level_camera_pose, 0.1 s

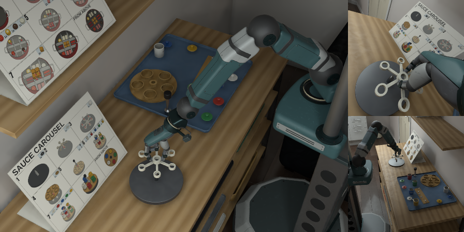R -61 1361 1079, 1 99 -17, -100 0 -5, 14, tips 16 25 124, 15 64 125, 7 45 63. Base. Camera 1473, 0 73 69, 100 0 0
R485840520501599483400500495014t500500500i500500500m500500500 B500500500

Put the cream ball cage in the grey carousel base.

R484844515501598483400500492000t501517496i502486496
